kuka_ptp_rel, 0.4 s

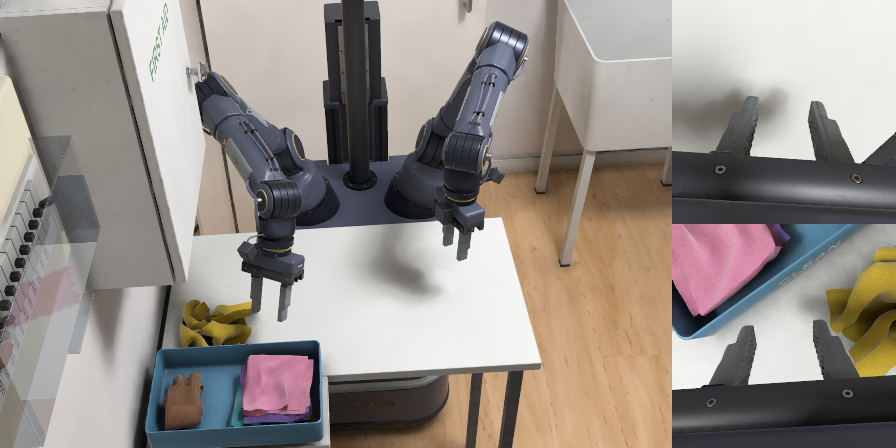R joints 1 30 23 79 -51 66 -118, 595 -204 972, 39 -16 -90, -49 -87 -6, 48. L joints -8 17 10 89 -21 75 -44, 463 172 985, 9 -5 -99, 91 41 6, 42. Torso joints 395. Base. Camera 1709 -53 2169, -75 -1 -66, 3 100 -5

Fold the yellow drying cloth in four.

R: PTP_REL {A1 1.61, A2 -4.27, A3 -0.79, A4 6.22, A5 5.07, A6 3.94, A7 5.01}
R: GRIP(44.4)
